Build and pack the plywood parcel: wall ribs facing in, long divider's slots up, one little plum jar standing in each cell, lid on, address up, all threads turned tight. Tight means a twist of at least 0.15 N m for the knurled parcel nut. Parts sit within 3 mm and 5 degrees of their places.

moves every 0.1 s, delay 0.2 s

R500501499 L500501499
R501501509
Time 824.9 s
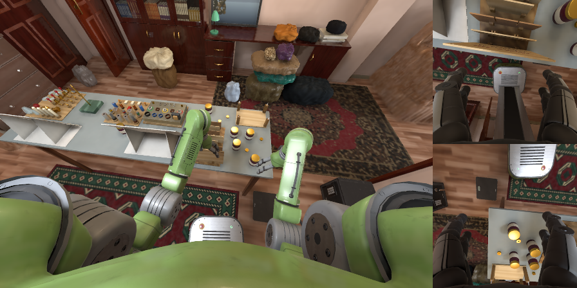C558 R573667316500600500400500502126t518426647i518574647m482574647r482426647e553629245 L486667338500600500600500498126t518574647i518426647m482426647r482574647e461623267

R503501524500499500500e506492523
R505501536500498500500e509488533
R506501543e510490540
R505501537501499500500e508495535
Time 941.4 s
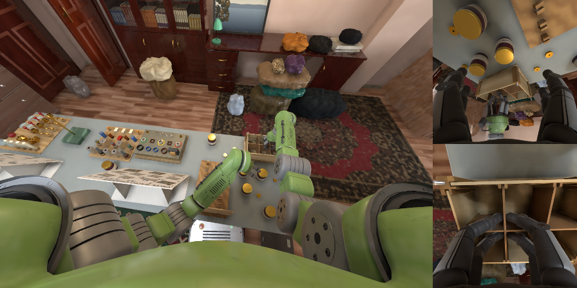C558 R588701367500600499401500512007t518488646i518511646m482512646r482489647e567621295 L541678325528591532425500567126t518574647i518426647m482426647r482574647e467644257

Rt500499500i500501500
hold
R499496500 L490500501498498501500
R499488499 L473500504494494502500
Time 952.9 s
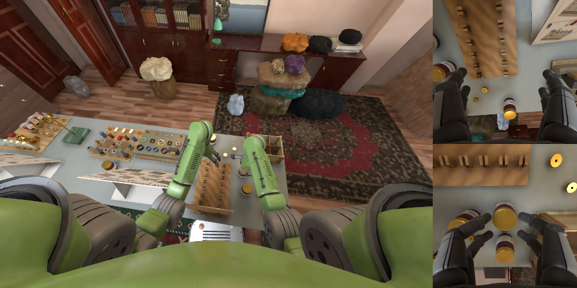C558 R543695328500600500512500599046t518470647i518531647m482531647r482469647e552623252 L488678334500600500404500527126t518574647i518426647m482426647r482574647e461639265

R499512498
R499506498
hold
hold
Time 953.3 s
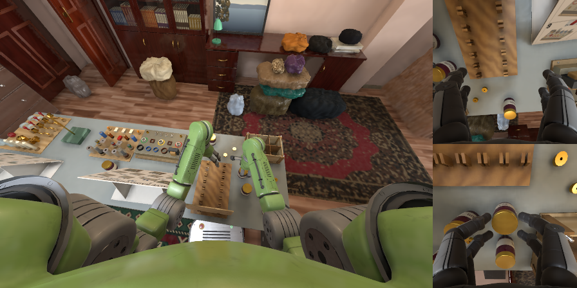C558 R543698327500600499512500599046t518470647i518531647m482531647r482469647e552624252 L488678334500600500404500527126t518574647i518426647m482426647r482574647e461639265

hold
Rt500506500i500494500m500494500r500506500
Rt500511500i500489500m500489500r500511500
Rt500504499i500495499m500495499r500505499
Rt500511496i500484495m500484495r500516495
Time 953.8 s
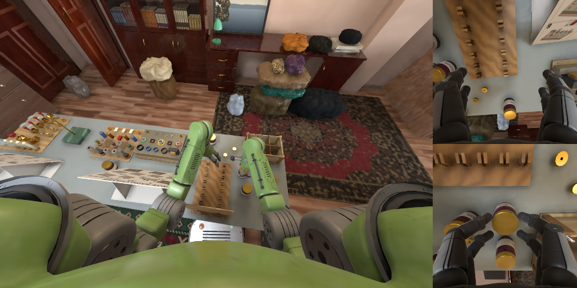C558 R543698327500600500512500599035t518475647i518526647m482526647r482474647e552624252 L488678334500600500404500527126t518574647i518426647m482426647r482574647e461639265

Rt500503500i500497500m500497500r500503500
Rt500504500i500493499m500493499r500507499
Rt500511496i500481493m500481493r500520493
Rt500518492i500471487m500471487r500529487
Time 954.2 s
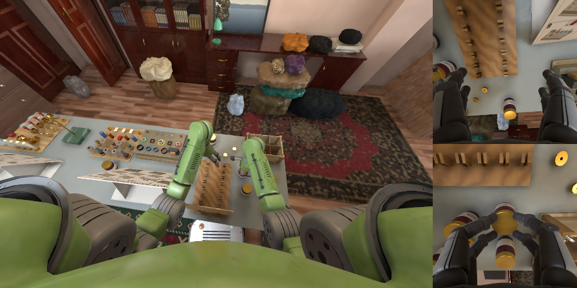C558 R543698327500600500512500599024t519481646i518521646m482521646r482478646e552624252 L488678334500600500404500527126t518574647i518426647m482426647r482574647e461639265

Rt500515493i500475489m500475489r500526489
Rt499513494i500477490m500477490r500524490
R500499499t499512495i500479491m500479491r500522491
R500495499t499511496i500480492m500479492r500521492
R500493500m500480492
hold
Rm500481492r500520492
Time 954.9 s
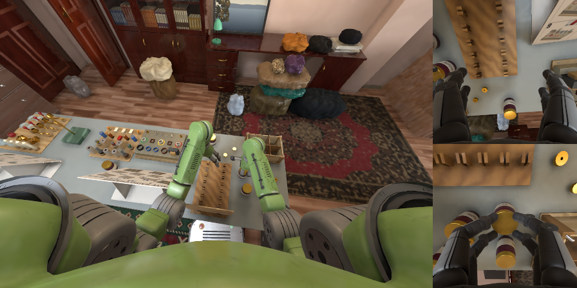C558 R543698327500600499512501599024t519482645i518521646m482521646r482478646e552624251 L488678334500600500404500527126t518574647i518426647m482426647r482574647e461639265

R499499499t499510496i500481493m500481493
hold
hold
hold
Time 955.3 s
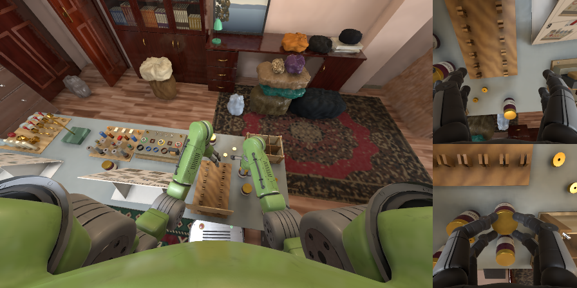C558 R543696327500600500512500599024t519482645i518521646m482521646r482478646e552624251 L488678334500600500404500527126t518574647i518426647m482426647r482574647e461639265

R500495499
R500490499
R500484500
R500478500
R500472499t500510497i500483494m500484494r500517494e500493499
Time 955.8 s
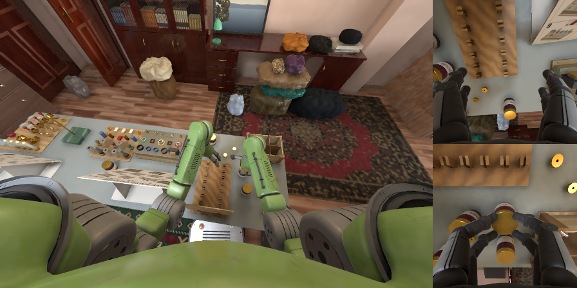C558 R543694327500600500512500599024t519481645i518521646m482521646r482478646e552622251 L488678334500600500404500527126t518574647i518426647m482426647r482574647e461639265

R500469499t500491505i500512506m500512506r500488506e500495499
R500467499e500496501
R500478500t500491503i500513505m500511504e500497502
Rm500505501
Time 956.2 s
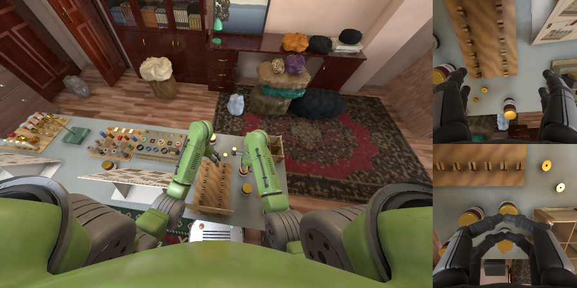C558 R543683327500600500512500599000t519490643i518506642m482508642r482492642e552620250 L488678334500600500404500527126t518574647i518426647m482426647r482574647e461639265

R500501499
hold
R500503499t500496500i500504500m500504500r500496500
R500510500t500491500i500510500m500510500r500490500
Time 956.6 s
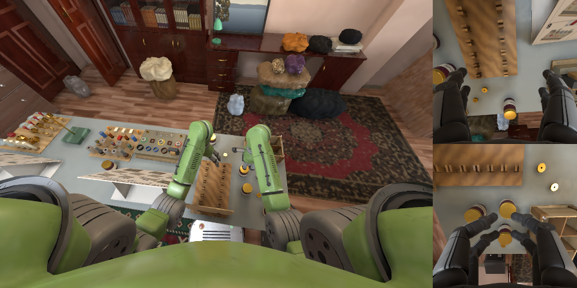C558 R543677327500600500512500599022t519481646i518519647m482519647r482482646e552620251 L488678334500600500404500527126t518574647i518426647m482426647r482574647e461638265

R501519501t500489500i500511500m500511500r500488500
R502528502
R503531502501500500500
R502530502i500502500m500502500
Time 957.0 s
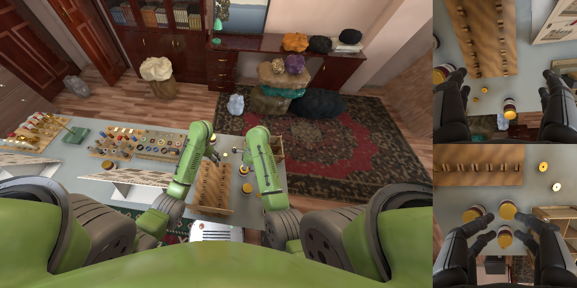C558 R544681328500600499512501599038t519473647i518526647m482526647r482474647e552621252 L488678334500600500404500527126t518574647i518426647m482426647r482574647e462638265

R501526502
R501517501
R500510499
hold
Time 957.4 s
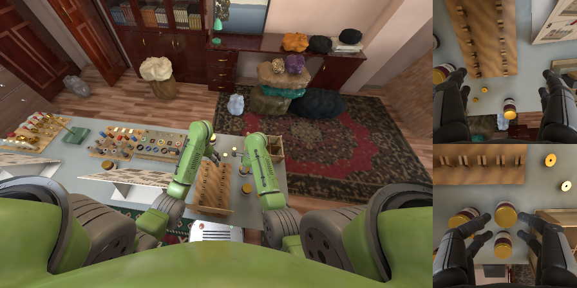C558 R544694329500600500512500599046t519469646i518531647m482531647r482469647e552626253 L488678334500600500404500527126t518574647i518426647m482426647r482574647e461638265

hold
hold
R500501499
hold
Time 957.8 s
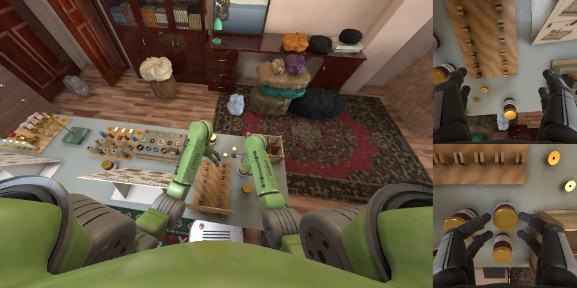C558 R545695329500600500512500599046t519469646i518531647m482531647r482469647e552626253 L488678334500600500404500527126t518574647i518426647m482426647r482574647e462638265

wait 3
R499507499
R499512499
R500511499
R500505500500500501500
hold
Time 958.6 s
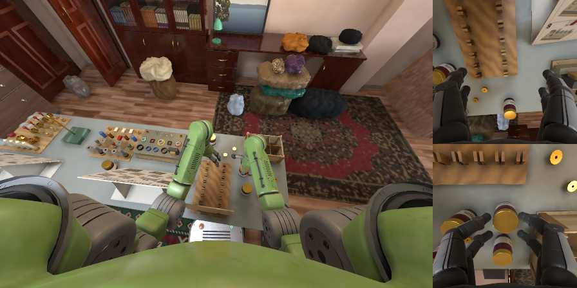C558 R544698329500600500512500599046t519469646i518531647m482531647r482469647e552627253 L488678334500600500404500527126t518574647i518426647m482426647r482574647e462638265

hold
hold
Rt500505500i500494500m500494500r500506500
Rt500511500i500488500m500489500r500511500
Rt500512500i500488500m500488500r500512500
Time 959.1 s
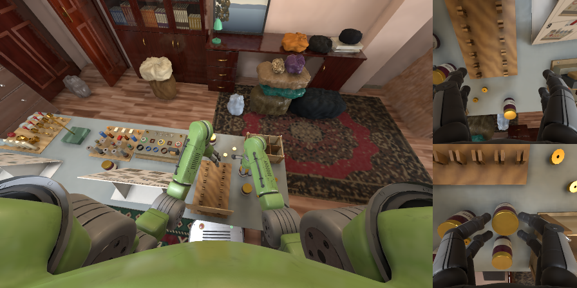C558 R544698329499600500512500599046t519469646i518531647m482531647r482469647e552627253 L488678334500600500404500527126t518574647i518426647m482426647r482574647e461638265

Rt500503499i500494498m500495498r500505498
Rt500502498i500493497m500494497r500506497
Rt500506498i500489497m500490497r500510497
Rt500508499i500488497m500489498r500511498
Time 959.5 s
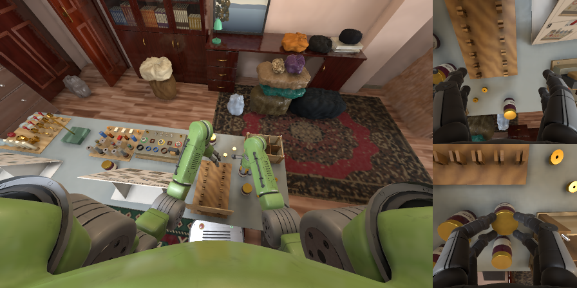C558 R545698329499600500512500599028t519478646i518522646m482521646r482478646e552627253 L488678334500600500404500527126t518574647i518426647m482426647r482574647e462638265

Rt500507499i500487497m500488497r500513497
R500500498t500508498i500486496m500487496r500514496
R500496498t500508497i500485495m500485495r500516495
R500494499t499509497i500483494m500484495r500517495
Rt499510496i500482493m500483494r500518494
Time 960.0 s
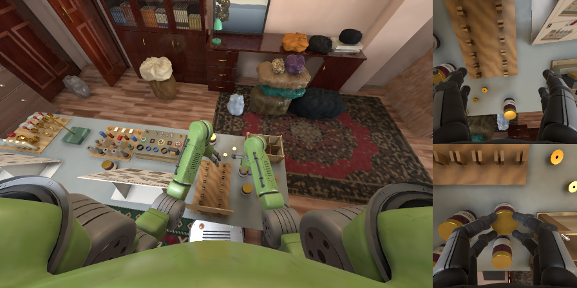C558 R545698329499600500512500599025t519481646i518521647m482521646r482478647e552627253 L488678334500600500404500527126t518574647i518426647m482426647r482574647e462638265

Rt499511496i500481493m500482493r500520493
R499499499t499512495i500480492m500480492r500521492
Rt499513495i500478491m500479492r500522491
Rt499514495i500477491m500478491r500524491
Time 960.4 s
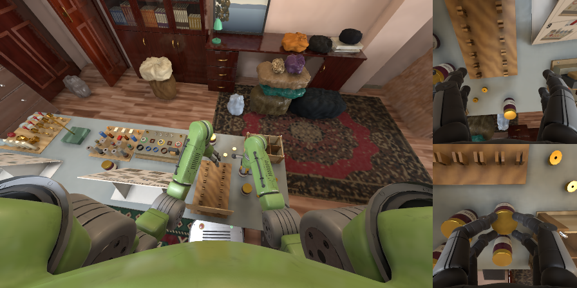C558 R545696329499600500512500599024t519481646i518521647m482520647r482478647e552626253 L488678334500600500404500527126t518574647i518426647m482426647r482574647e461638265

hold
R500502500t499512495i500479492m500480492r500522492
R500505500t499503498i500491496m500492496r500510496
R500506499t499492500i500505499m500506499r500496499
Rt499489501i500510500m500511500r500491500
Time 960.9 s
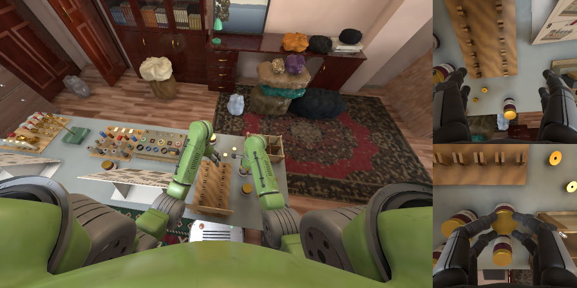C558 R544697329499600500512500599024t519481646i518521647m482520647r482478647e552627253 L488678334500600500404500527126t518574647i518426647m482426647r482574647e461638265

Rt500488501i500512500m500513501r500490500
Rt500494500i500508500m500508501r500493500
Ri500503500m500503500r500498500
Rt500501500
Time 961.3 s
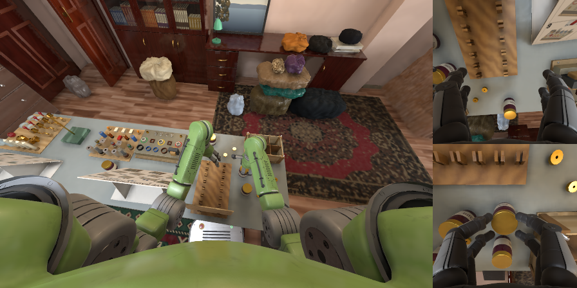C558 R544698329499600500512500599042t518470647i518528646m482529646r482471647e552627253 L488678334500600500404500527126t518574647i518426647m482426647r482574647e461638265

R500498499m500499500
R500492499
R500491499
hold
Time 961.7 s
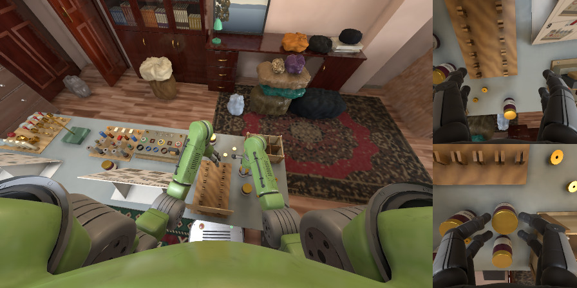C558 R545696329499600500512500599046t518469647i518531646m482531646r482469647e552626253 L488678334500600500404500527126t518574647i518426647m482426647r482574647e461638265

hold
hold
R499507499
R499513499500500499500
R499511499
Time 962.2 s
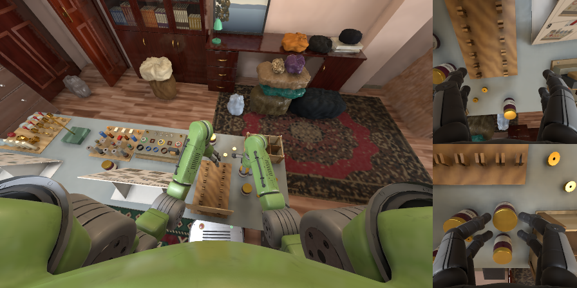C558 R545695329499600500512500599046t518469647i518531646m482531646r482469647e552626253 L488678334500600500404500527126t518574647i518426647m482426647r482574647e462638265

R499505499
hold
hold
hold
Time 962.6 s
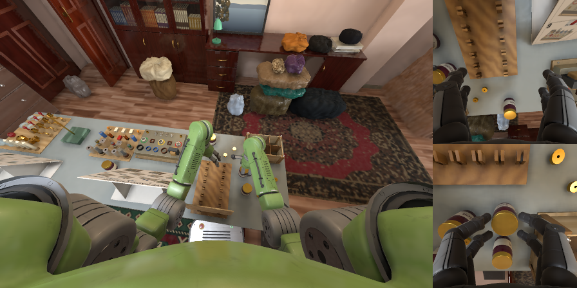C558 R544699329500600500512500599046t518469647i518531646m482531646r482469647e552627253 L488678334500600500404500527126t518574647i518426647m482426647r482574647e461638265

Rt500506500i500495500m500495500r500506500
Rt500511500i500489500m500489500r500511500
Rt500511500i500488500m500488500r500512500
Rt500505500i500494500m500495500r500505500
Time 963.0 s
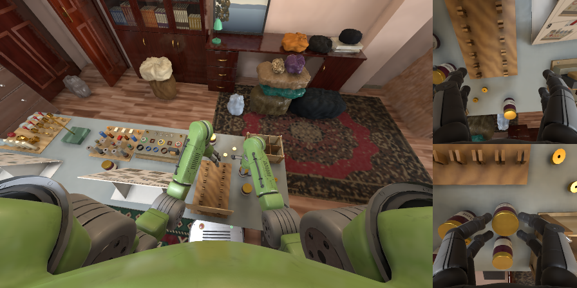C558 R544699329500600500512500599040t518473647i518529646m482528647r482472647e552627253 L488678334500600500404500527126t518574647i518426647m482426647r482574647e461638265

Rt500505498i500495498m500493498r500506498
Rt500506497i500493497m500491496r500509496
Rm500491497r500508497
Rt500505499i500492498m500491498r500509498
R500500499t500505499i500491498m500490497r500511497
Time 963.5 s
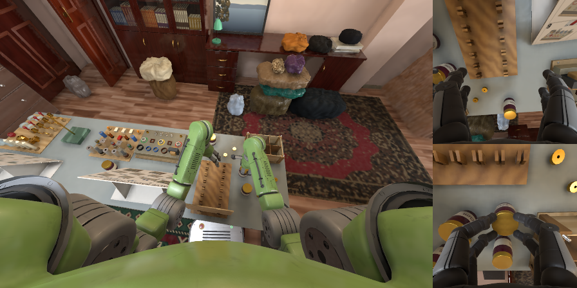C558 R544698329500600500512500599025t519481645i518522646m482522646r482478646e552627253 L488678334500600500404500527126t518574647i518426647m482426647r482574647e461638265

R500496499t500506499i500490498m500488497r500512497
R500494499t500507498i500488497m500487496r500513496
Rt500508497i500487495m500486495r500515495
Rt499509497i500486495m500485495r500516495
Rt499510496i500484494m500484494r500517494
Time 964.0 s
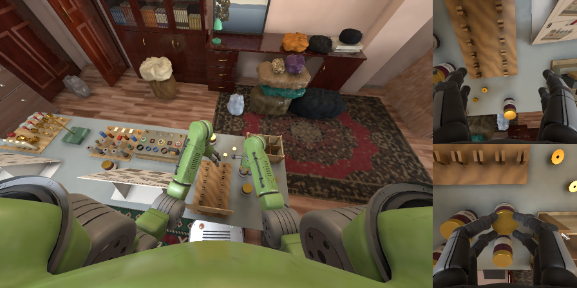C558 R544697329500600500512500599024t519481646i518521646m482521646r482478647e552627253 L488678334500600500404500527126t518574647i518426647m482426647r482574647e461638265

Rt499511496i500483494m500482494r500519493
R500499499i500482493m500481493r500520492
Rt499513495i500481492m500480492r500521492
R500502499t499510496i500483493m500482493r500519493
R499505499t499501499i500493497m500493497r500508497
R499505499t499491501i500505500m500505500r500496500
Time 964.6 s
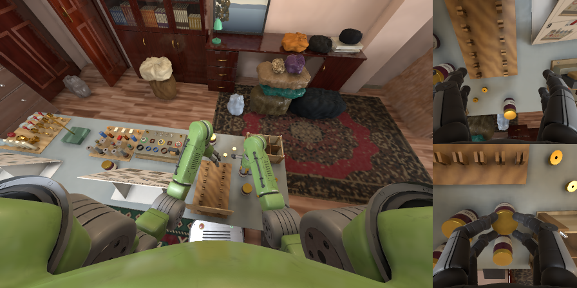C558 R544697329500600500512500599024t519482646i518521646m482521646r482478647e552626253 L488678334500600500404500527126t518574647i518426647m482426647r482574647e461638265

Rt499488501i500510501m500510501r500491500
R500501499t500489501i500512501m500512501r500490500
Ri500507500m500507500r500493500
Rr500498500
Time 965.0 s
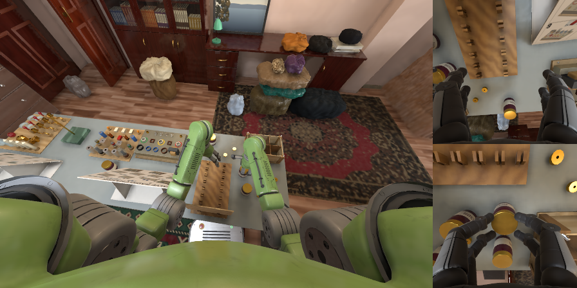C558 R544698329500600500512500599039t518472647i518527647m482527647r482473647e552627253 L488678334500600500404500527126t518574647i518426647m482426647r482574647e461638265

hold
R500498499
R500493499
R500492499
hold
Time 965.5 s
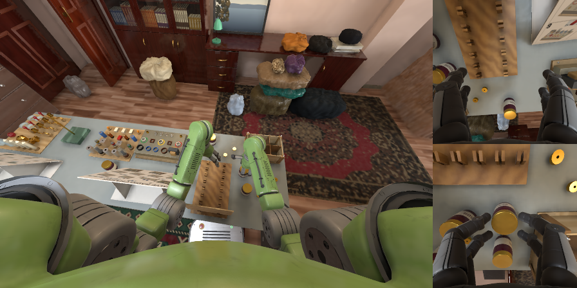C558 R544697329500600500512500599047t519469647i518531646m482531646r482469647e552626253 L488678334500600500404500527126t518574647i518426647m482426647r482574647e461638265

hold
hold
hold
R499507499
R499513499
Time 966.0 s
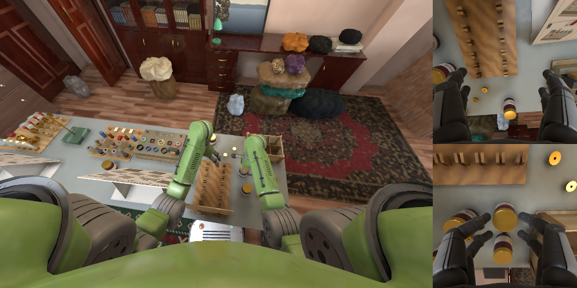C558 R544695329500600500512500599047t519469647i518531646m482531646r482469647e552626253 L488678334500600500404500527126t518574647i518426647m482426647r482574647e461638265

R500512499
hold
hold
hold
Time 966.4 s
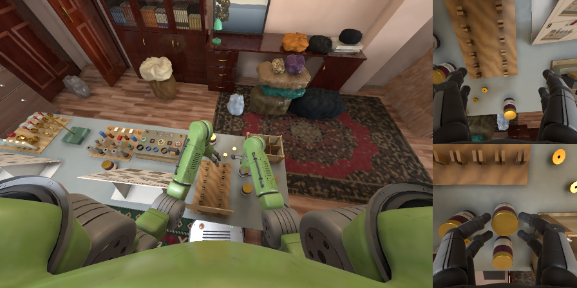C558 R544699329500600500512500599047t519469647i518531646m482531646r482469647e552627253 L488678334500600500404500527126t518574647i518426647m482426647r482574647e461638265

R500501499t500506500i500495500m500495500r500506500
R500502499t500512500i500489500m500489500r500511500
Rt500512500i500488500m500488500r500512500
Rt500501499i500494500m500494500r500505500
R500501499t500507497i500493498m500494498r500508497
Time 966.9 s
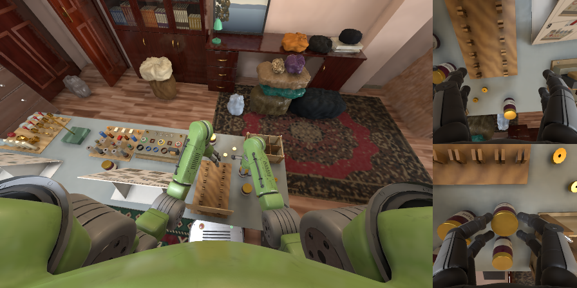C558 R544699329500600500512500599037t519474647i518527646m482527646r482474647e552627253 L488678334500600500404500527126t518574647i518426647m482426647r482574647e461638265

Rt500516494i500481493m500481493r500521492
Rt500520493i500476490m500476490r500525489
Rt500518494
Rt499520493i500473489m500475490r500526489
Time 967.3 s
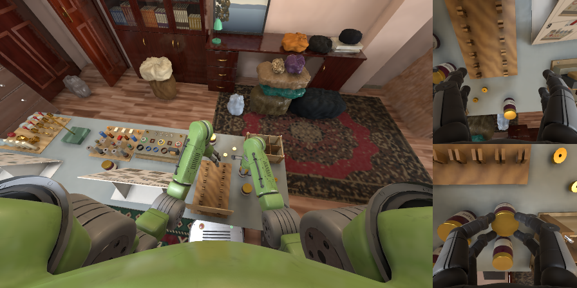C558 R544699329500600500512500599031t519477646i518524646m482523646r482477646e552627253 L488678334500600500404500527126t518574647i518426647m482426647r482574647e462638265

Rt499514494i500477491m500478491r500523491
R500504499500500500500t499515494i500476490m500477490r500524490
R500503499i500475490m500476490r500526490
R500499499t499516493i500474489m500475489r500527489
R500496499t499517492i500472488m500473488r500528488
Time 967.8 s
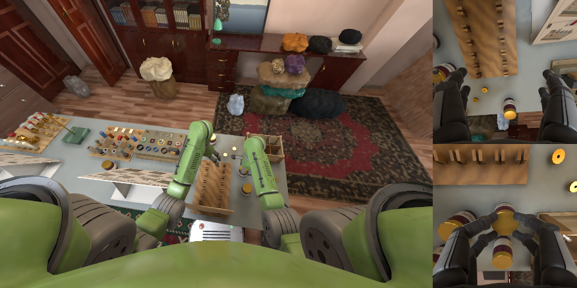C558 R544698329500600500512500599025t520482645i518522646m482521646r482479646e552627253 L488678334500600500404500527126t518574647i518426647m482426647r482574647e462638265

R500495499t499516493i500474489m500475489r500527488
Rt499519492i500471487m500472487r500530486
Rt499513495i500479492m500480492r500522491
Rt499515494i500475490m500476490r500525489
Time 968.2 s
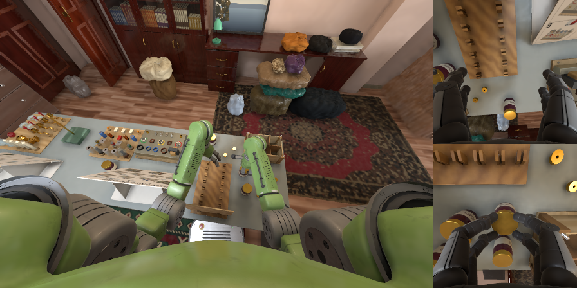C558 R544697329500600500512500599025t520482645i518522646m482521646r482479646e552626252 L488678334500600500404500527126t518574647i518426647m482426647r482574647e461638265

Rt499517492i500472488m500473488r500528487
Rt499520491i500469486m500470486r500531485
hold
R500495499t498517493i500473488m500474489r500528488
R499490499t498514494i500476490m500477490r500525489
